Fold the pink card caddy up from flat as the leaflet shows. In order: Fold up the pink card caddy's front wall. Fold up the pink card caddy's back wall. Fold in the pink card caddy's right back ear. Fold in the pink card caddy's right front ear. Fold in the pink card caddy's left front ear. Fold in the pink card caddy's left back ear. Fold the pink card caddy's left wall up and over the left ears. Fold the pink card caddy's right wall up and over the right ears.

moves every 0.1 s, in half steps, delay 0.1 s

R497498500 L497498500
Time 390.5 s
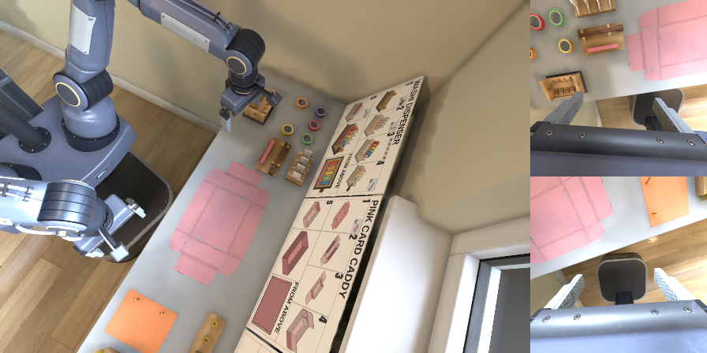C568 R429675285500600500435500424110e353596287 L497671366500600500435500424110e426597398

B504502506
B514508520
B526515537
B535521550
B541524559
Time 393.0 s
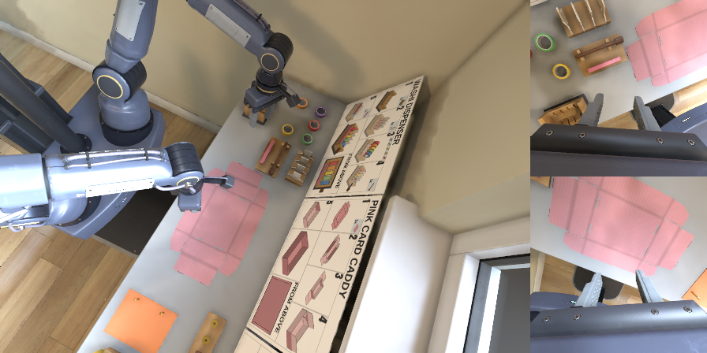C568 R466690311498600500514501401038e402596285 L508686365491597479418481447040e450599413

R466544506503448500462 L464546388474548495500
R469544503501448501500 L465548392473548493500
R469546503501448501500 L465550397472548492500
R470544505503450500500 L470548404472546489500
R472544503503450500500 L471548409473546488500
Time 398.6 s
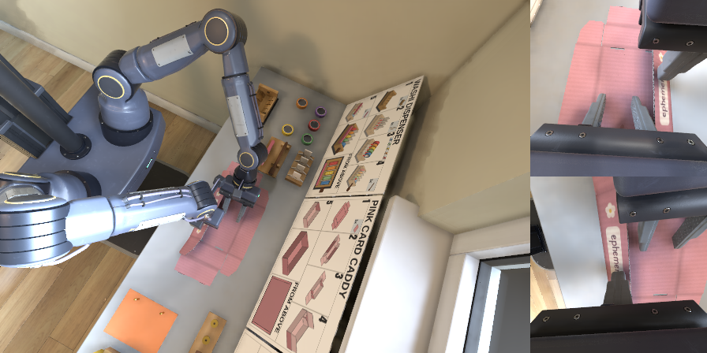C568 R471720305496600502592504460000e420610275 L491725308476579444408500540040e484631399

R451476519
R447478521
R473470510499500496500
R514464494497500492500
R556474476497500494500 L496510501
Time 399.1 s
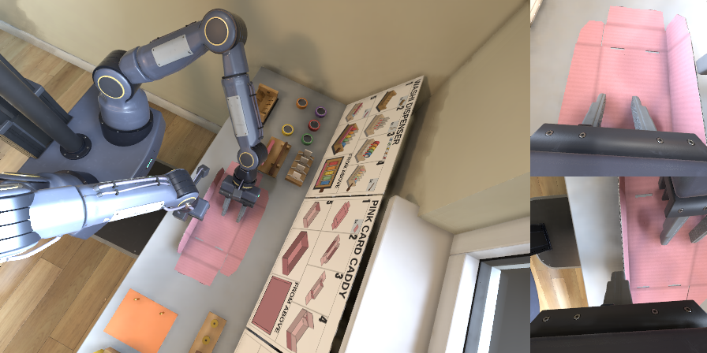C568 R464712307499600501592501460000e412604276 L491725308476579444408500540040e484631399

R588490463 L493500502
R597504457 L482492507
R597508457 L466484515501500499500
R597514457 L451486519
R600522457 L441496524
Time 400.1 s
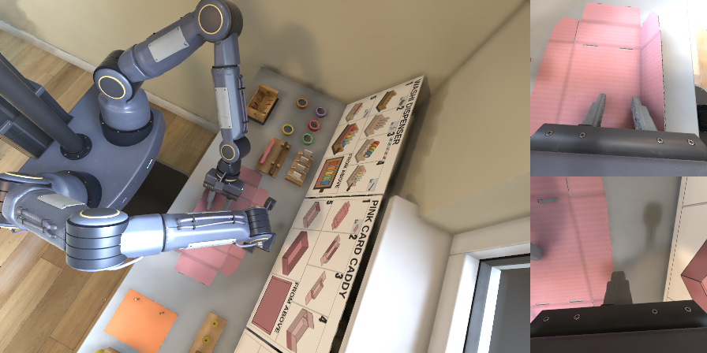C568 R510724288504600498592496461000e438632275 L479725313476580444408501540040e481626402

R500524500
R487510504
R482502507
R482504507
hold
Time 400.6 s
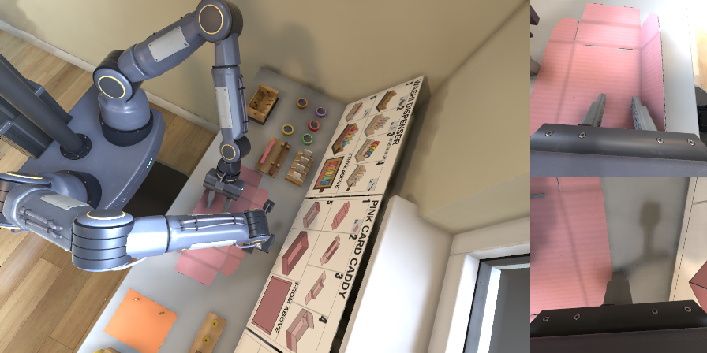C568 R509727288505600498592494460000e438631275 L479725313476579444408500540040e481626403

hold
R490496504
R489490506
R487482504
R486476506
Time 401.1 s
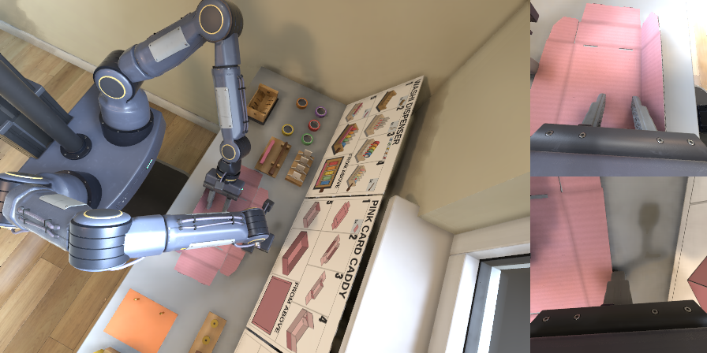C568 R509725288506600498592494460000e437630275 L479725313476579444408500540040e481626403

R480472509
R476470510
R469470515
R461474518
R452484521
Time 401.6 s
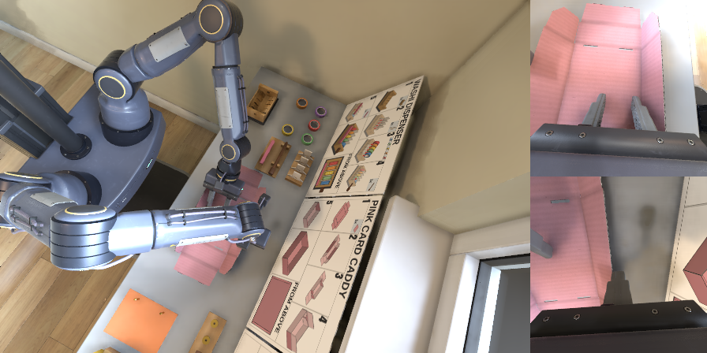C568 R504716290506600498592494460000e432623275 L479725313476579444408500540040e481626403

R448496522 L497518500
R449508521
R458512518
R464516515
R472520512
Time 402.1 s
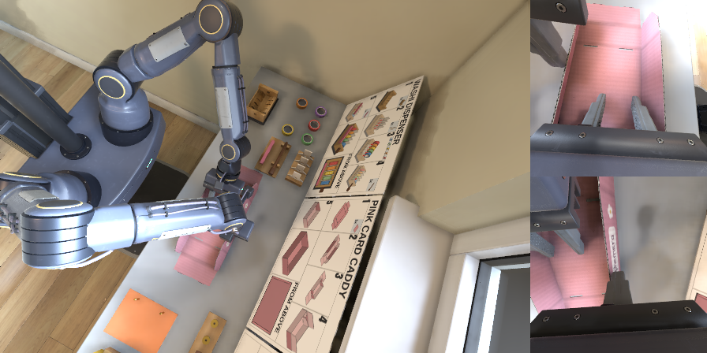C568 R492718295505600498592495460000e427617275 L479725313476579444408500540040e481626403

R482518507
R487514504
R492508503
R493506502
hold
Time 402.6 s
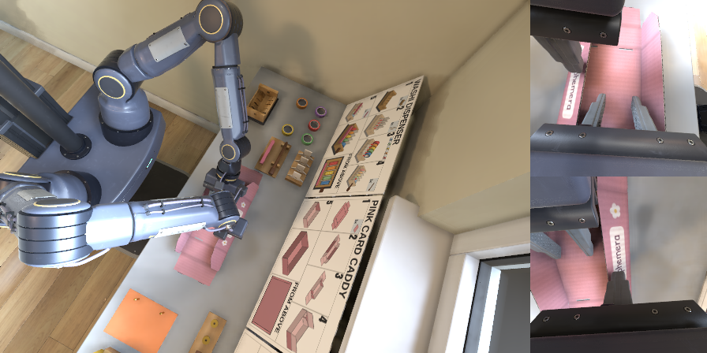C568 R490720296505600498592495460000e427617275 L479725313476579444408500540040e481626403

hold
hold
R511490491
R529478481
R552478464501500504500
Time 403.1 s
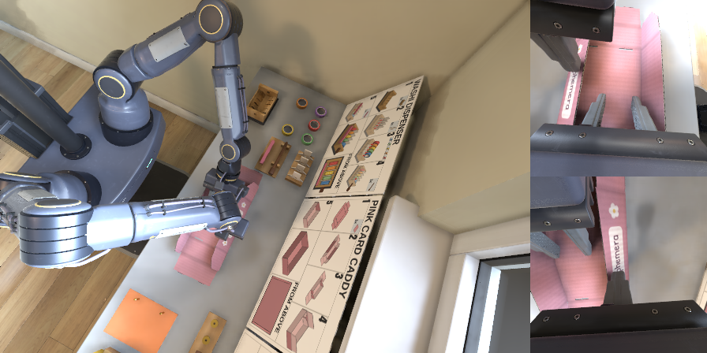C568 R493718295504600498592495461000e428618275 L479725313476579444408500540040e481626403

R560488444503500508500
R529502415503500506500
R487510393
R450512410
R431512445
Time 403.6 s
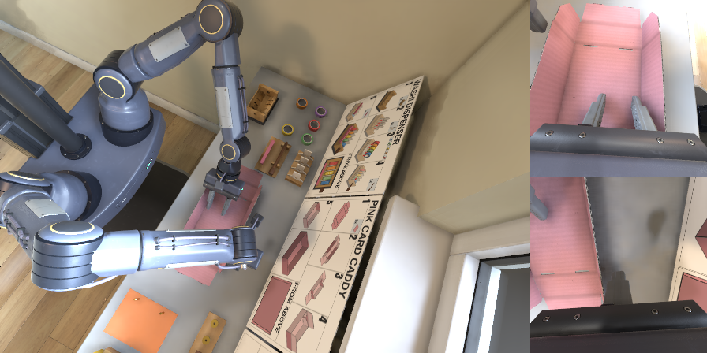C568 R496719273500600500592500461000e427623265 L479725313476579444408500540040e481626403

R430508489
R443502528
R467500557
R493500568
R513500565
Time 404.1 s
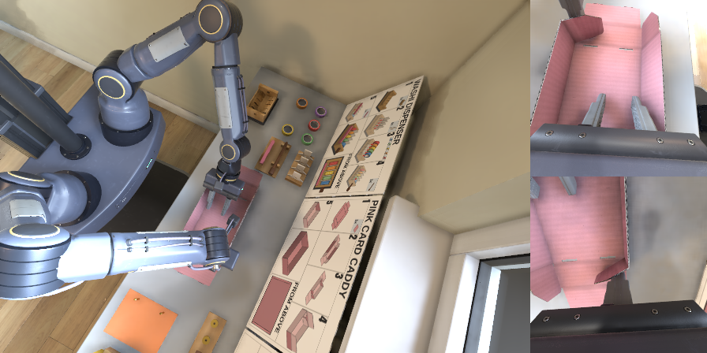C568 R484720280501600500592499461000e421616267 L479725313476579444408500540040e481626403

R526500550
R536498535
R529496519
R483480514e486488497
R434462517
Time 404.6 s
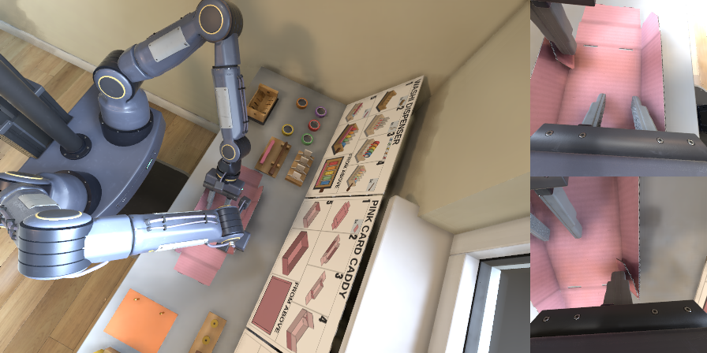C568 R489718289500600500592500461000e425617271 L479725313476579444408500540040e481626403

R408456515
R400462509
R390478499
R380494492
R385520489
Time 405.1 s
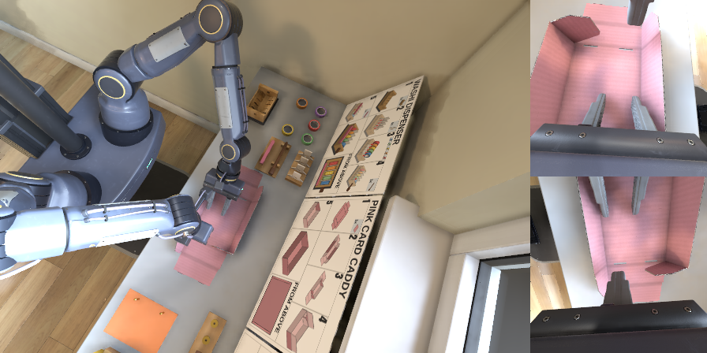C568 R460711291501600500592499461000e403602269 L479725313476579444408500540040e481626403

R399540489
R459542480
R519536471
R553522476
R563506492
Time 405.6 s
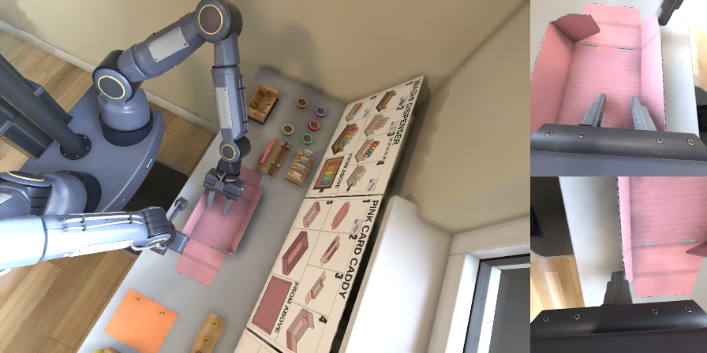C568 R454720285500600500592500461000e404604266 L479725313476579444408500540040e481626403

R563498516
R553498540500500500500
R536500554
R517500555
R498498548
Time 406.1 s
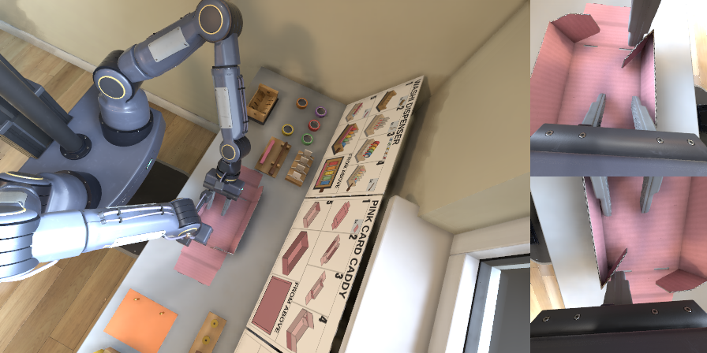C568 R466720295500600500592500460000e414608271 L479725313476579444408500540040e481626403

R494500538503500497540
R534502519515500493500
R579506504528500488500
R592512483535500487500
R580514472536500485500
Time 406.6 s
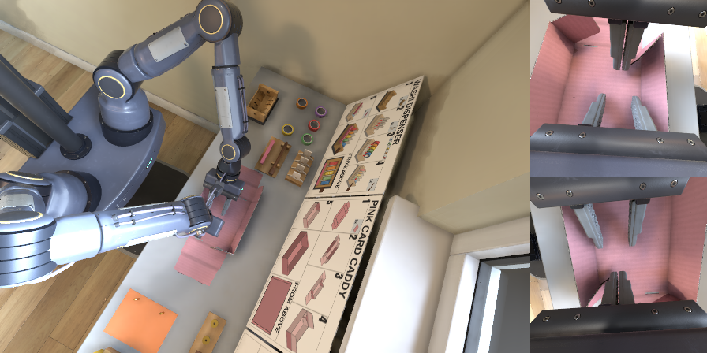C568 R479721299507598517592500461016e419615265 L479725313476579444408500540040e481626403

R552516475532502484500
R525520485524500487500
R507522496513500493500
R501524499
R499518501
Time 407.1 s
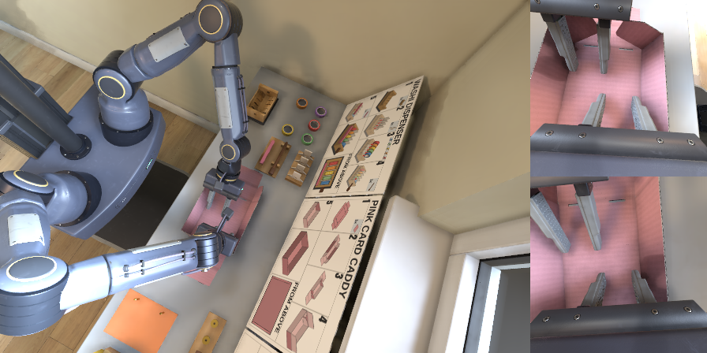C568 R486726296515593535592499460040e419625253 L479725313476579444408500540040e481626403

hold
R499518501
hold
L497516500
L497504500
L494488503504500499460
L496460516515500493500
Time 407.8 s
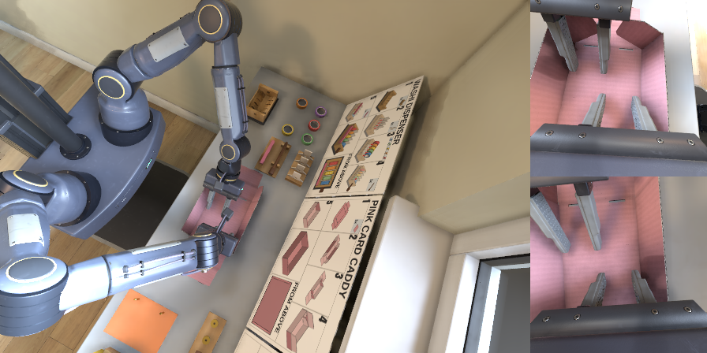C568 R486726296515593535592500460040e418625253 L479725313476580445408500540040e480625402

L499438533527500487500
L493436551532500487500
L484442568535500487500
L476464585534500485500
L468488597535500484500
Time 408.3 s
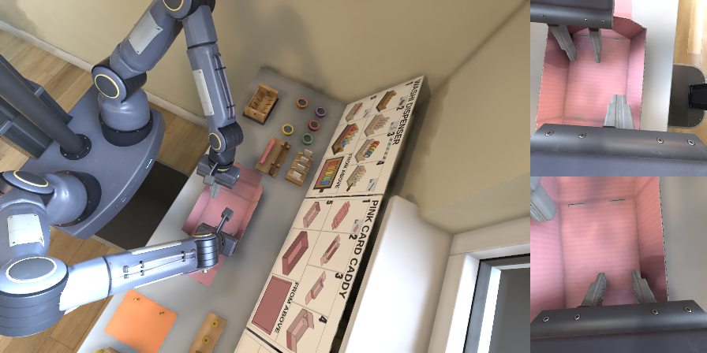C568 R486726296515593535592500460040e419625253 L476710326486594468408500540000e459603400

L466514593535500487500
L472530578535500487500
L491540550529500487500
L512542522524500490500
L528532505
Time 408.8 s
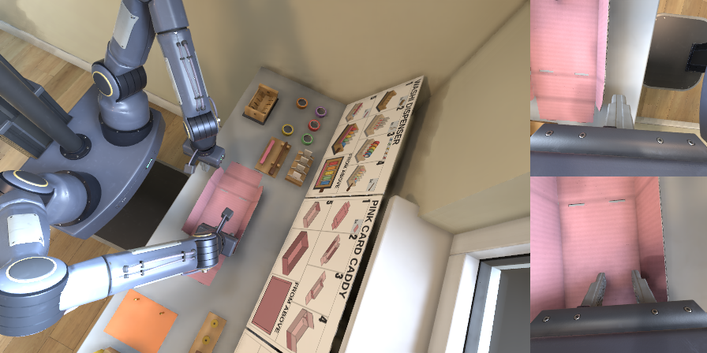C568 R486726296515593535592500460040e419625253 L471716345499600496408501540000e454599394

L539516494504500499500
L548506479
L546500461
L530500443
L507500432
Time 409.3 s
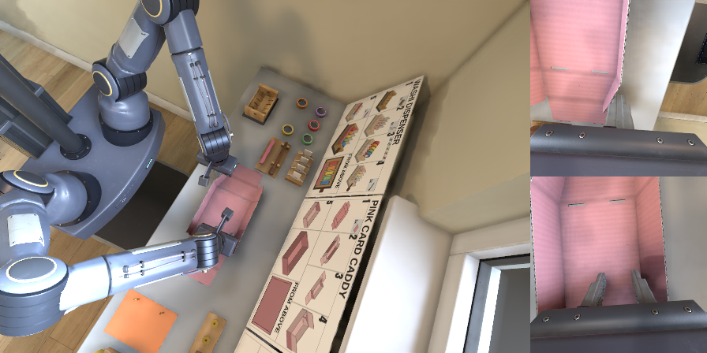C568 R486726296515593535592500460040e419625253 L482720339500600500408500540000e461604387

L485500435
L471498450
L463498467
L470496482
L514480486
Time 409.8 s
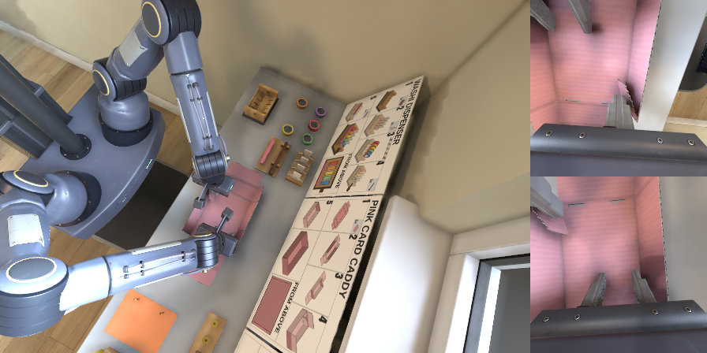C568 R486726296515592535592500460040e419625253 L477720326500600500408500540000e460605378

L562462485
L589460488
L600464491
L609476499
L619492509
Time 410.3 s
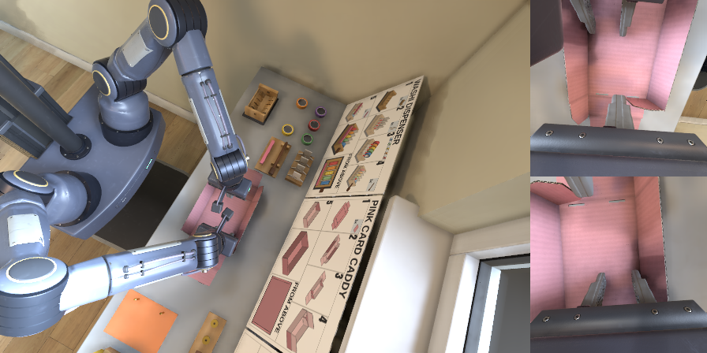C568 R486726296515592535592500460040e419625253 L493711322500600500408500540000e464608380

L613520512
L596540509
L539544520
L481538531
L444520527
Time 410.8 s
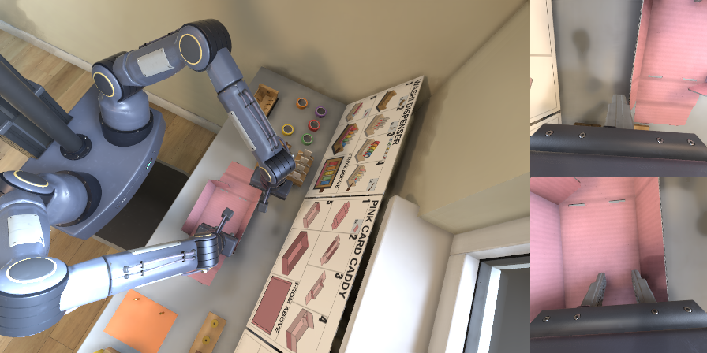C568 R486726296515593535592500460040e418625253 L518718326500600500408500540000e475619379

L434508511
L436500483
L443500459
L461500448
L481500448
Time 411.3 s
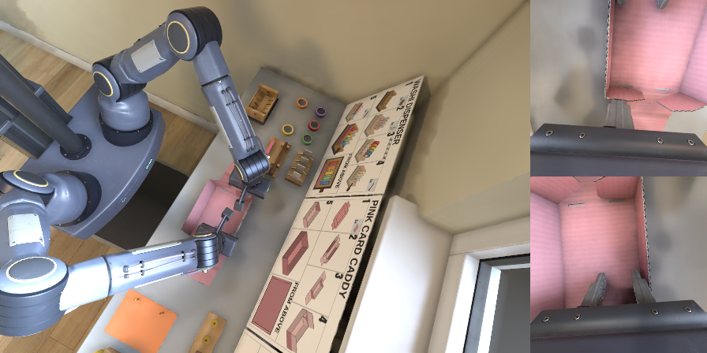C568 R486726296515593535592500460040e419625253 L502720323501600500408500540000e470615376

L501500453
L509496462500496500500
L500482492500480500500
L486466520500458500500
L477454541501434499500
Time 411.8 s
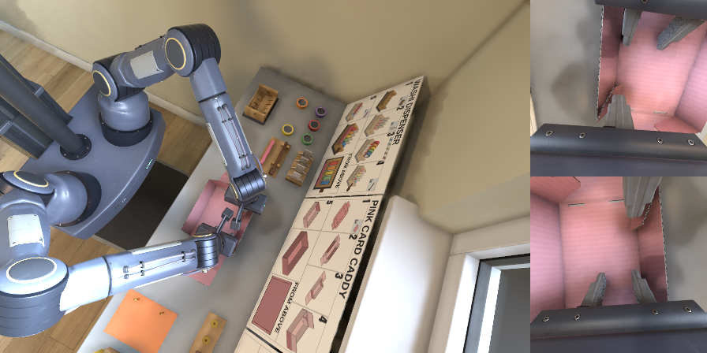C568 R486726296515592535592500460040e418625253 L501717315500600501404500529000e468614372

R496512501496500501540 L473452557503418497500
R482484499485500507540 L479466585503408497500
R463448495472500512540 L487484612503402497500
R457418490466500512540 L487504623501400496500
R457420478468500513539 L487520618501404496500
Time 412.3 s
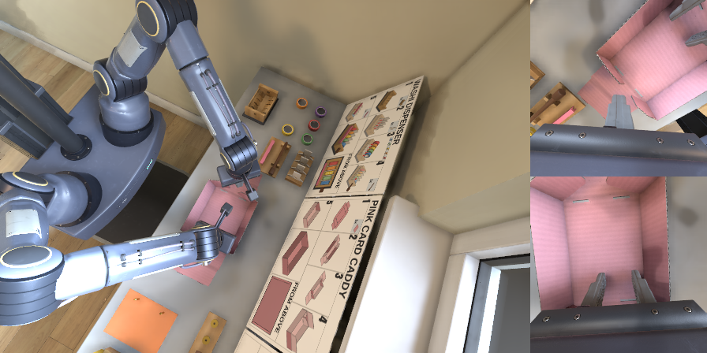C568 R482718295509597522592500461053e415614262 L496709337502600503414503449000e455601384

R462452458469500515500 L491534605501414496500
R469488445472500512500 L493542591501428496500
R482514464 L495544557501458499500
R493524487494500503480 L499540524
R499526499 L500524506500498500500
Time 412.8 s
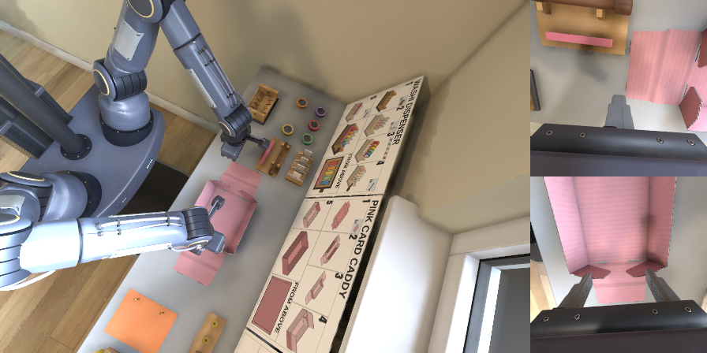C568 R474712285501600501592500461084e412609267 L494719360502600505460505408000e455600387

R499522504500500500460
R499530507501500501460
R499534507500500503461
R497528506
L500498500
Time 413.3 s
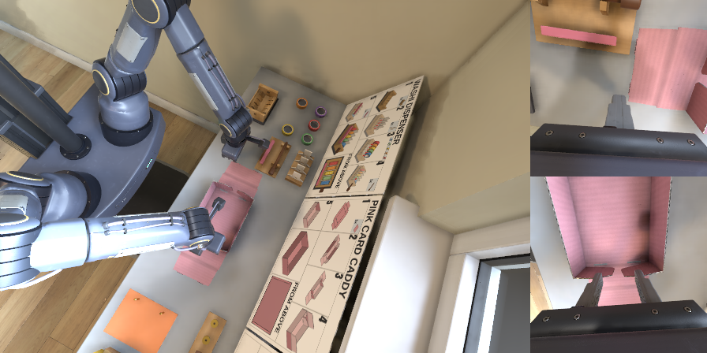C568 R475715286501600499592499460037e414610267 L494721360502600505461505408000e455601387

hold
hold
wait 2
R499518501 L497514500
R499522501 L494530497
L497528497
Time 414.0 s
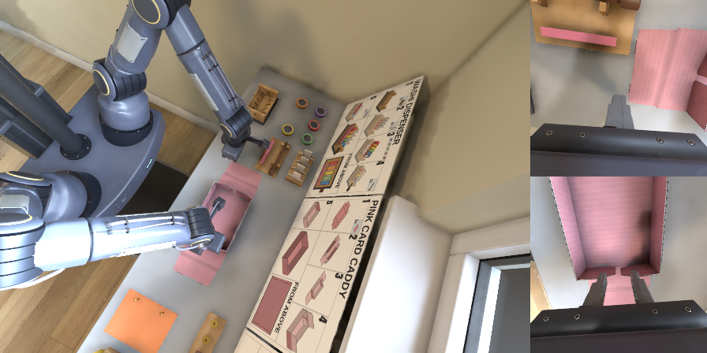C568 R475716286501600499592499460036e415610267 L494724360502600505461505408000e457602385

L499518496
L496508490
L493502485
L493500487
L494500489
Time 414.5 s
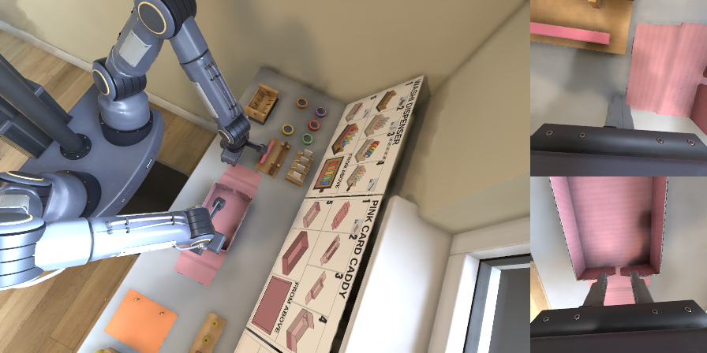C568 R475716286501600499592499460036e415610267 L493727359502600505461506408000e458603382

hold
hold
L496494490
L496488490
L496478487494502503500
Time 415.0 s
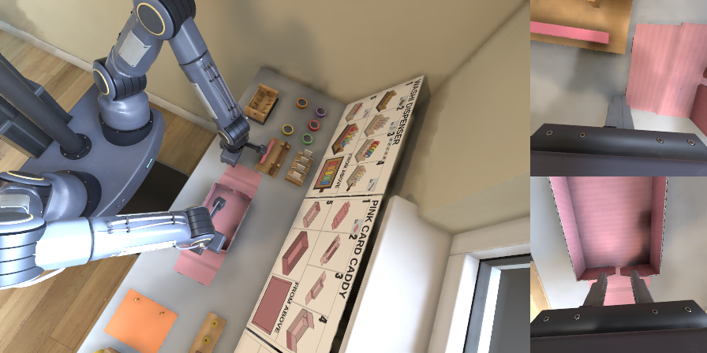C568 R475716286501600499592499460036e415610267 L493726359502600506461506408000e457603382

L494474486490502504500
L494470480479502507500
L491472475469500512500
L488478469461500515500
L485486464455502518500
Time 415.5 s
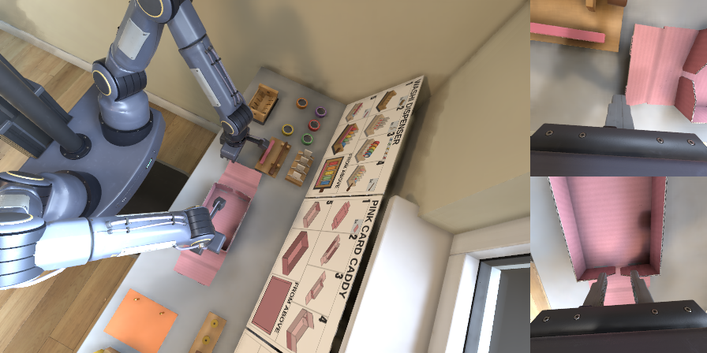C568 R475716286501600499592499460036e415610267 L492719356495599490461489409000e457601396

L482496455454502519500
L484502459458500518500
R497522500501500501500 L490522473473500510500
L494542489490500504500
L497536494
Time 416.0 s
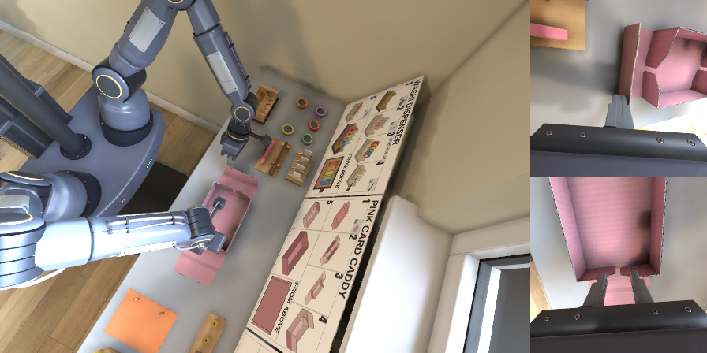C568 R475716286501600499592499460036e415610267 L488722347482589459464455418000e466609406

L497514497
L497488494496500501500
L494470489490500504536
L490458479486500506500
L485456472487500504500
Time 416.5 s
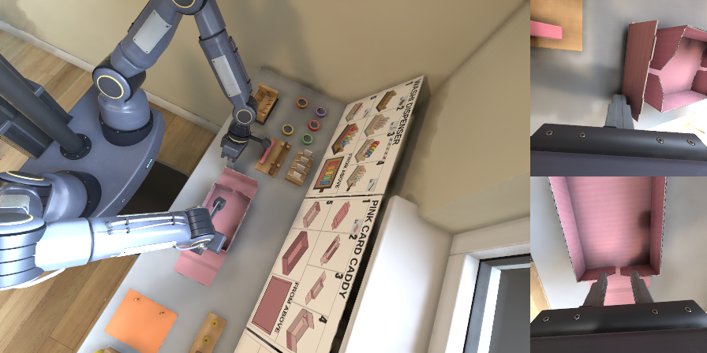C568 R475716286501600500592499460036e415610267 L488721346480587454466450421000e465609409

R497522500 L490470479492500503500
hold
L499498499
hold
hold
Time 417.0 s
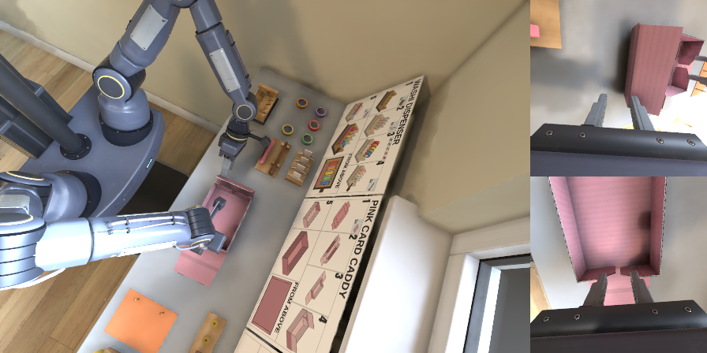C568 R475716286501600500592499460036e415610267 L486716343478584450467445423036e464608410

hold
hold
L499500499
hold
hold
L494500486493506513500
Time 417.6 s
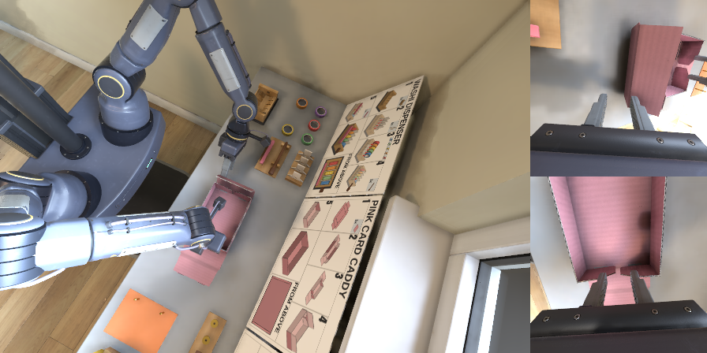C568 R475716286501600500592499460036e415610267 L486716343478584450467445423036e464608410

L490498473489514526500
L487492465501520531500
L482486458516526532500
L481486457540530530500
L484490462561530529500
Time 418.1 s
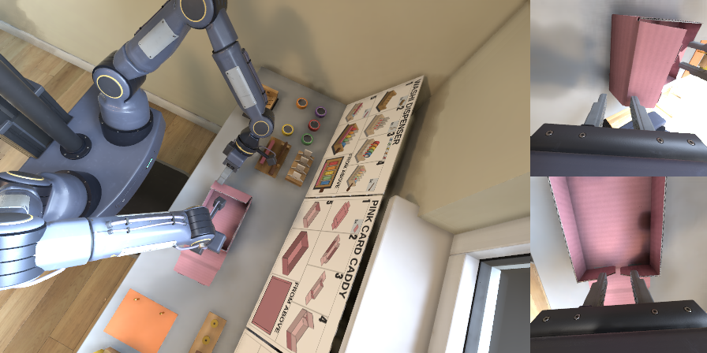C568 R475716287501600500592499460036e415610267 L483713334446577466467444424036e474616396

L487496471573526528500
L490502482573522525484
L493508490558512512500
L493516496541504498471
L497524503531500491500
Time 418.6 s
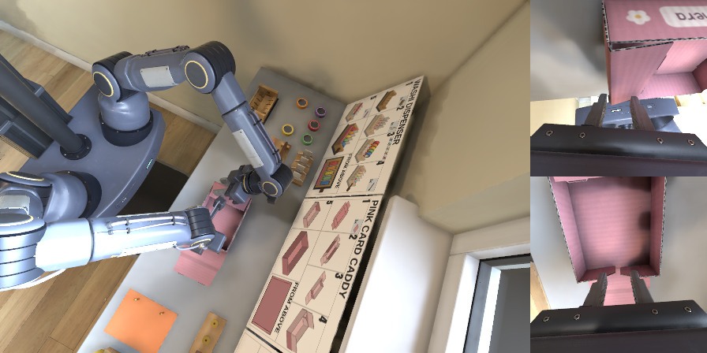C568 R475716287501600500592499460036e415610267 L480714329433572519460487409030e477628366

L502528507524500490500
L499534501513500493500
L500540506
L499538504
L497526503
